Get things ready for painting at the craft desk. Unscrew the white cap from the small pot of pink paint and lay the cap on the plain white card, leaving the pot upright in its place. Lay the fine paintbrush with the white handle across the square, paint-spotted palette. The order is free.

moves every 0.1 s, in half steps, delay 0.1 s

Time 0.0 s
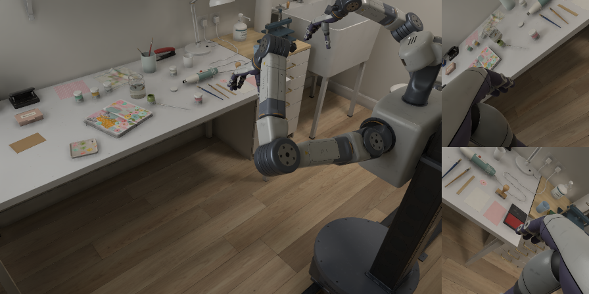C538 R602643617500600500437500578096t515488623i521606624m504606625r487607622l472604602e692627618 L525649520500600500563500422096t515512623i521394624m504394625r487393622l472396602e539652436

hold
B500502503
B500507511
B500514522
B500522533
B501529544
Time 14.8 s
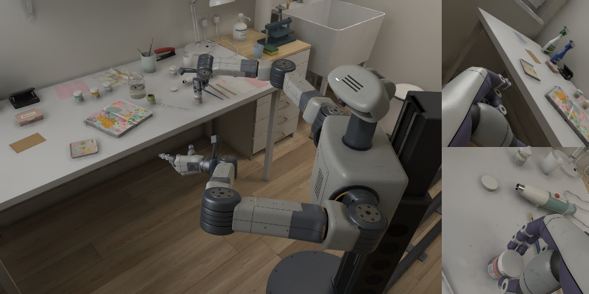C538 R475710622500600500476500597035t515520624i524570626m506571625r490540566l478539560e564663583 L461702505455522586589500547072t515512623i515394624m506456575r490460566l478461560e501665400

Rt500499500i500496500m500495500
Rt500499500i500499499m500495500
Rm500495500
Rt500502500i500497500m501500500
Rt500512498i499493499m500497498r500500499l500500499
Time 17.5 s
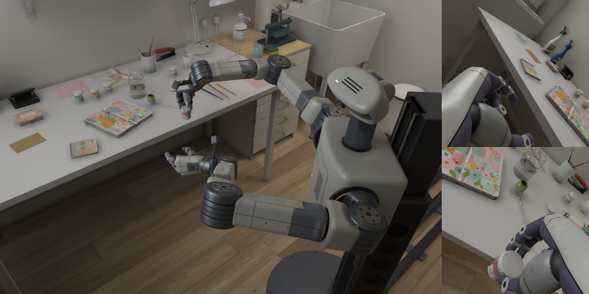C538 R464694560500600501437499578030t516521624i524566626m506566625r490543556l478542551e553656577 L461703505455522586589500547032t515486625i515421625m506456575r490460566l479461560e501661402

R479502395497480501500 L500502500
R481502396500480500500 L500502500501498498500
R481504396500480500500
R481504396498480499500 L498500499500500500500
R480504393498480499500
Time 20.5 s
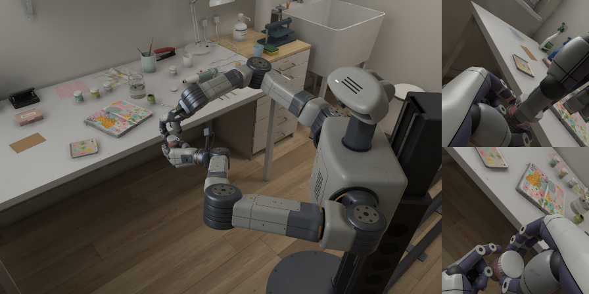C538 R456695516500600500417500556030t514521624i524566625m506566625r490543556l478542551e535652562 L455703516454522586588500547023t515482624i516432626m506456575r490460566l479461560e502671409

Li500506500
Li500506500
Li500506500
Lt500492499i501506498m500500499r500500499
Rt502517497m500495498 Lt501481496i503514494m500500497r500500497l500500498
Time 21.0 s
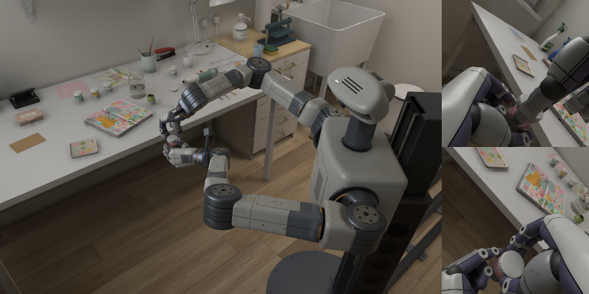C538 R456695516500600500417500556030t514521624i524566625m506566625r490543556l478542551e535652562 L455703516454522586588500547020t515483625i515439626m506456575r490460566l479461560e502671409

Lt502472493i504522490
Lt502472492i504524489m500500497r500500497l500500497
Li504524490m500500497r500500497
L498500503m500500497r500500497l501500498
Rt503519496i498490497m500494498 L497500508t503475493i503524489m500500497r500500497l501499498
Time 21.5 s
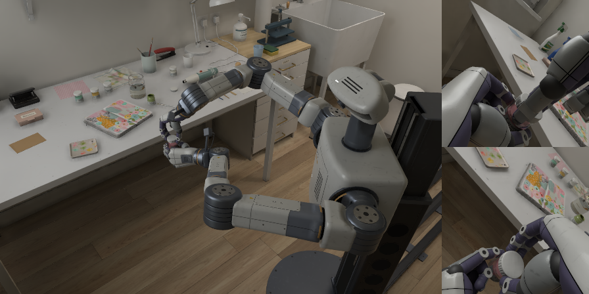C538 R456695515500600500417500556030t514521624i524566625m506566625r490543556l478542551e535652562 L455703516454523586588500547015t515478624i518440625m506456570r490460562l479461556e502671410

Rt503517496 L498500506m500500497r500500497l501499498
Ri499490497 Li502524489m500500497l500500498
Lm500500497r500499497l500500498
hold
Rt502512498i499492498m500496499 Lt504471491i505528487m500500498l500499498
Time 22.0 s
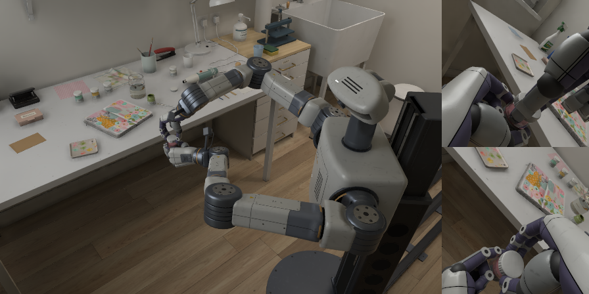C538 R456695516500600500417500556030t515521624i524566625m506566625r490543556l478542551e535652562 L454703517454522586588500547013t515477623i516442625m506455565r491459558l479460553e502671410

Rt501504500i499497500m500498500 Lt506456480i509540474r499499499
Rt500499500i500501500m500501500 Lt507452476i510543469
Rt500497500i500503500m500503500 Lt507452475i510543469r499498499l500499499
Rt500496500i500506500m500506500 Li510542470
Rt501493500i499512500m500511500r500498504l500498504 Lt506453476
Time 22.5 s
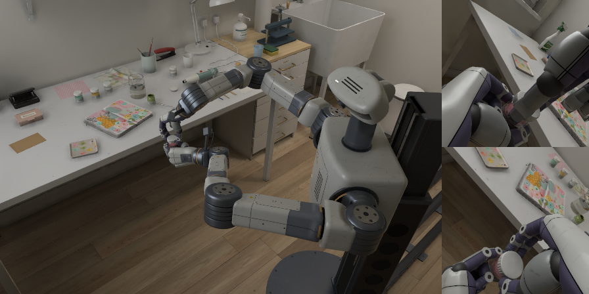C538 R456695515500600500417500556035t514518625i524568626m506567625r490543556l478542551e535652562 L454703517454523586588500547010t516474623i517444623m507454561r490458556l478459551e502671410

Rt501495500i499509500l500499503
Rt501500500r500498506l501498505
Rl501500503
Rr500500504l500500503
Rt500501500r500500502l500500502
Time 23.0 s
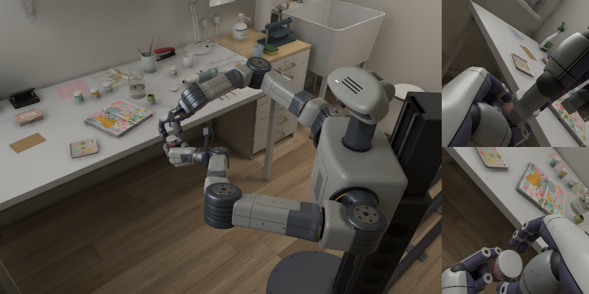C538 R456695516500600500417500556049t515514625i523579626m506578625r490541562l478540556e535652562 L454703517454522586588500547010t517474623i517444623m507454561r490457556l478458551e502671410

Rr500500502
Rr500500502l501500501
Rl501500501
hold
Rl500499501
R499498497501500496500
R499496494500500493500t500505500i500494500m501495500
R500496493499500494500
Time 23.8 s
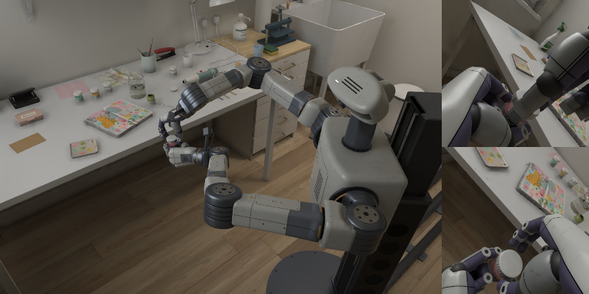C538 R456695515502600500417502556048t515515625i523578626m506578625r490541566l478539560e534651561 L454703517454522586588500547010t517474623i517444623m507454561r490457556l478458551e502671410

R499498497t500505500i500494500m500495500
Rt500505500i500494500m500495500
Ri500494500m500495500
Rt500499500i500494500m500495500
Ri500499500m500495500
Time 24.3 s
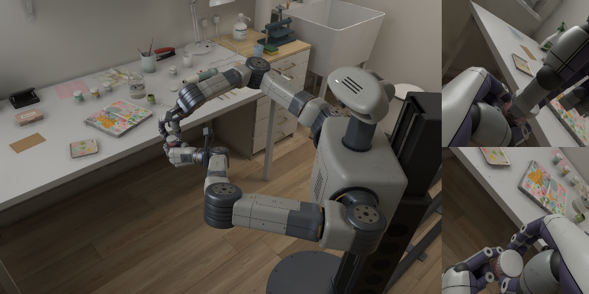C538 R456695515503600499417503556034t515520625i524569626m506569625r490541566l478539560e534651561 L454703517454522586588500547009t518473623i516444623m506454561r490457556l478458551e502671410

Rm500495500
Rt500504499i500497499m500500499 Lt503454476m500501502
Rt501519496i499489497m499494497r500500499l501501499
Rt502533490i498483495m499487494r500500497l501501497
Rt504541484i497478492m499481492
R500500500500498500500r500500497l501500497
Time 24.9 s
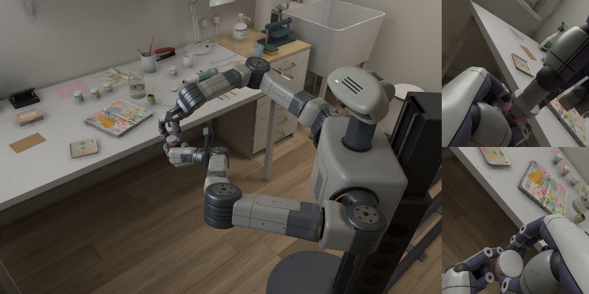C538 R456695515503600499417503556030t515522624i524567626m506566625r490541564l479540558e534651561 L454703517454522586588500547009t518473623i516444623m506454561r490457556l478458551e502671410

R500500500500488500500i497477492r500500497
R500500500500476500500l500500498
R500500500499470502500r500500497l500500498 Lt501454475i510542470
R500500500497470501500
R500500500498470499500i496476491m500484493r500501497l500501498
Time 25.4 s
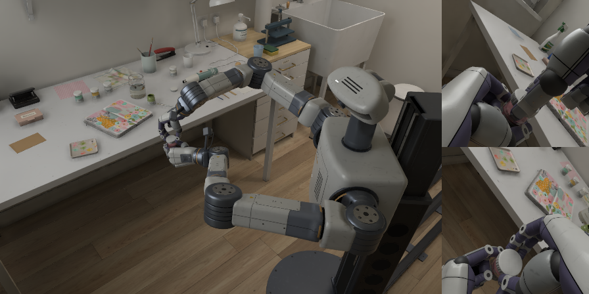C538 R456695515503600500409503542028t518522624i525568626m505564624r490540560l479540554e537653564 L454703517454522586588500547009t519473623i516444623m506454560r490457556l478458551e502671410

R500500500500468500500e518502517
R501500498499468502500t498539484m500485493r500501498l500501498
R501500498497468501500
R500500500498468499500t495539485i497475491r500501499l500501499
R498500499500470500500t497530490i498481494m500489495
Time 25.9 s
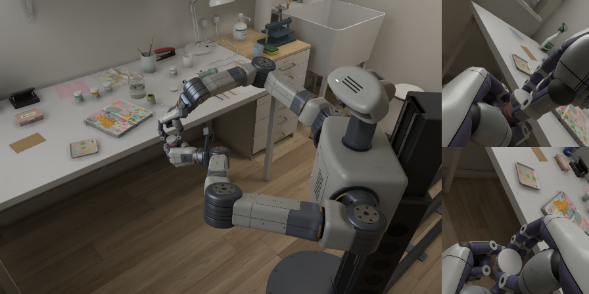C538 R456695515503600499401504515028t523523624i523568626m505563624r490542557l478541551e540654568 L454703517454522586588500548009t519473623i517445623m506454560r490457556l478458551e502671411

R500500500499482502500t496511498i500493499m500497499
Rt497499500i500501500m500502501r500499501l500499501 Lt499454476
Rt496497500i500503500m500505501
Rt496495499i500505499m500506500
R498500499500498500500t494492500i500509499m501513500r500499502l500500502
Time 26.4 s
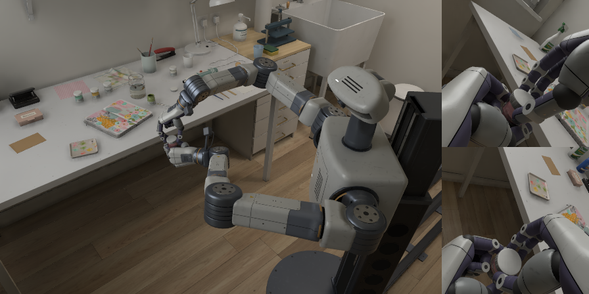C538 R456695515503600499400503505033t523520624i523571626m505566625r490541557l478541552e542655569 L454703517454522586588500547009t519473623i517445623m506454560r490457556l478458551e502671410

R500500500t494494500i500507499m502512500r500499506l501500503
Rt495499501i500503500m501507501l501499503
Rl501498503
R500496500t498502500r500500502l501498503
R500494500500506500500r500500502
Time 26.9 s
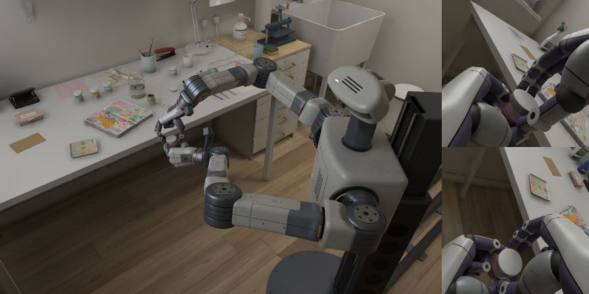C538 R456695515503600499400503504047t516515625i523578625m506578625r490540563l479539556e542655569 L454703517454522586588500547009t519473623i517445623m506454560r490457556l478458551e502671410

R500496500501530498500t499501500r500500502l500500502 Lt498454475i509542470
R500498500503558499500
R498500499503574499500r500500501
R498500499503572499500l500501501
R500500500503544499500
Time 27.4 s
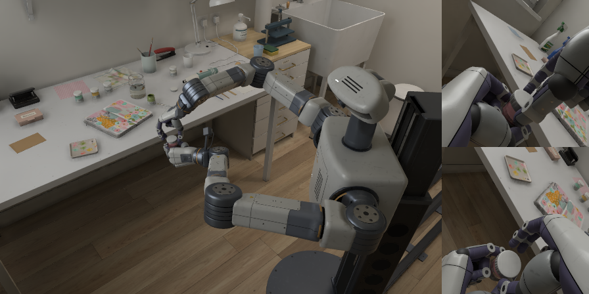C538 R456694515503600499411503545046t515516624i523578625m506577625r490540566l479539559e535651562 L454703517454522586588500547009t517473623i517445623m506454561r490457556l478458551e502671410

R500500500502516501500
hold
R502500501500500500500
hold
R499502497506500499500
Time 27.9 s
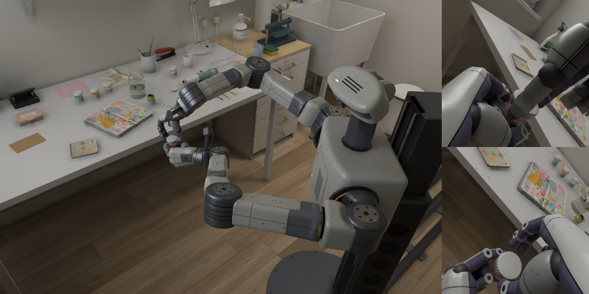C538 R456694515503600500417503556046t515516624i523578625m506577625r490540566l479539559e534651561 L454703517454522586588500547009t517473623i517445623m506454561r490457556l478458551e502671410

R501506496508500498500t500505500i500495500m500495500
hold
Rt500505500i500495500m501495500
R500500500t500499500i500495500m501495500
Ri500495500m500495500
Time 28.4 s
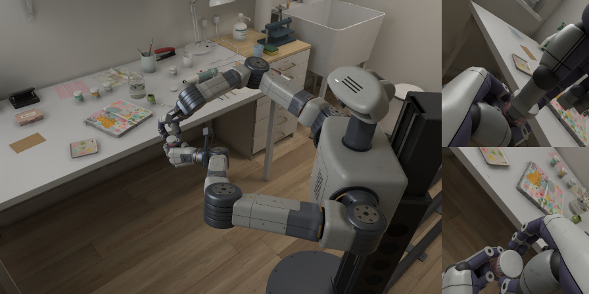C538 R456695514504600503417501556037t515520625i523572625m506572625r490540566l479539559e533651560 L454703517454522586588500547009t517473623i517445623m506454561r490457556l478458551e502671410

Ri500495500m500495500
Ri500495500m500495500
Ri500499500m500495500
R501500498t501516497i499494498m499494497r500500499l500500499
Rt503531492i499487496m499488495r500500497l500500497
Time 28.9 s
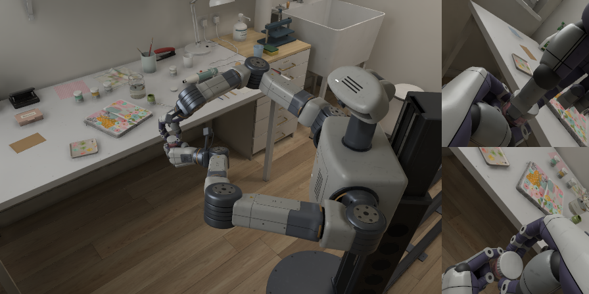C538 R456695514504600503417501556032t515519624i523567625m506566626r490540566l479539559e533651560 L454703517454522586588500547009t517474623i517445623m506454561r490457556l478458551e502671410

Rt503535489i498484495m499485493l501500497
Rt503527493i498486496m500488495r500500497
Rr500500497l501501498
Rr500500497l500500498
Rr500500497l500500498
